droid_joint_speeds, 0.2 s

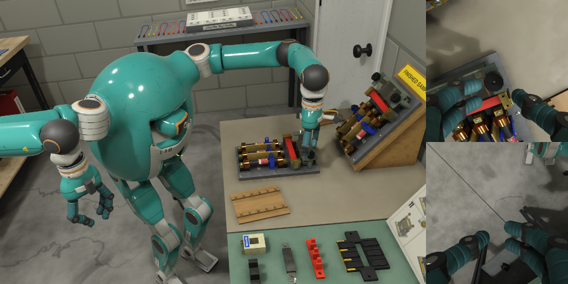R joints 105 121 -66 126 116 -95 -60, 331 -405 173, 0 0 -100, -5 100 0, 17, tips 0 -17 145, 12 16 146, -12 16 147. L joints 104 59 -62 86 94 -100 158, 560 187 100, -2 -1 -100, 29 -96 0, 34, tips 0 26 145, 12 -26 146, -12 -25 146. Torso joints 410. Base. Camera 965 -594 772, -59 56 -59, 74 66 -11

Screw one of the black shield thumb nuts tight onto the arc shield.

[0.00, 0.00, 0.00, 0.00, 0.00, 0.00, 0.00, 0.87, 0.000, 0.000, 0.000, 0.000, 0.000, 0.000, 0.000, 0.000, 0.000, 0.00, -0.01, -0.01, -0.01, -0.01, -0.01, 0.02, 0.73, 0.000, 0.000, 0.000, 0.000, 0.000, 0.000, 0.000, 0.000, 0.000, 0.000, 0.000, 0.000, 0.00]
